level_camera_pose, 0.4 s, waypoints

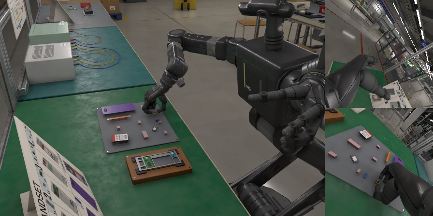R -34 655 1142, 1 100 0, -96 1 -29, 10, tips 17 29 106, 18 65 107, 6 43 74, -10 40 66, -21 39 59. L 200 284 489, -96 15 -24, -26 -11 96, 96, tips 15 12 123, 21 -106 124, 4 -106 125, -13 -107 122, -28 -104 102. Base. Camera 665, 0 48 88, 100 0 0
R491664535501600500404501471010t500500500i500500500m500500500r500500500l500500500 L550571372404515476474489596096t500500500i500500500m500500500r500500500l500500500 B500500500

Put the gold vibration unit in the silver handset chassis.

R492664535501600500404501471002t500505500i500495500m500500499
